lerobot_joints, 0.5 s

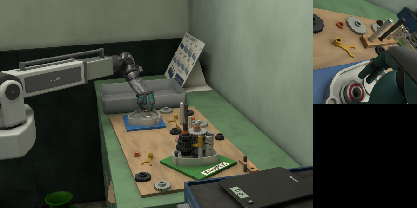R joints -37 88 132 -36 -89 92, 615 285 74, -1 0 -100, 59 -81 -1, 38, tips 15 21 122, 24 73 123, 6 74 122, -9 31 78, -18 32 70. Torso joints 680. Base. Camera 305 -1556 695, 18 93 -31, 98 -20 -4
{"j1.pos": -36.6, "j2.pos": 87.7, "j3.pos": 131.9, "j4.pos": -36.4, "j5.pos": -88.9, "j6.pos": 91.6, "grip.pos": 40, "thumb_x.pos": 15.1, "thumb_y.pos": 21.0, "thumb_z.pos": 121.9, "index_x.pos": 23.8, "index_y.pos": 72.8, "index_z.pos": 123.1, "middle_x.pos": 6.1, "middle_y.pos": 74.1, "middle_z.pos": 122.4, "ring_x.pos": -8.6, "ring_y.pos": 31.1, "ring_z.pos": 77.9, "little_x.pos": -18.2, "little_y.pos": 31.9, "little_z.pos": 70.2, "t1.pos": 679.6, "forward.pos": 0.0, "left.pos": 0.0, "turn_left.pos": 0.0}

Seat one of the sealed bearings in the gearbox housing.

{"j1.pos": -36.3, "j2.pos": 87.6, "j3.pos": 131.3, "j4.pos": -35.3, "j5.pos": -88.5, "j6.pos": 91.5, "grip.pos": 21, "thumb_x.pos": 15.1, "thumb_y.pos": 30.1, "thumb_z.pos": 122.0, "index_x.pos": 23.8, "index_y.pos": 64.4, "index_z.pos": 123.2, "middle_x.pos": 6.1, "middle_y.pos": 66.2, "middle_z.pos": 122.5, "ring_x.pos": -8.8, "ring_y.pos": 31.0, "ring_z.pos": 78.4, "little_x.pos": -17.5, "little_y.pos": 32.5, "little_z.pos": 71.3, "t1.pos": 679.6, "forward.pos": 0.1, "left.pos": -0.1, "turn_left.pos": 0.0}
